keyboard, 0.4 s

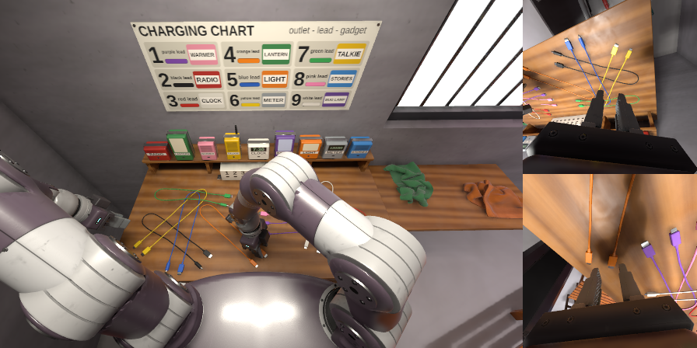R -1 747 254, 22 96 -16, 37 7 93, 33. L -418 591 283, 20 95 24, -87 6 49, 24. Base. Head 0 52. Camera 1618, 0 79 61, 100 0 0

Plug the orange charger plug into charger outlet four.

R> a1 f15 w4 z4
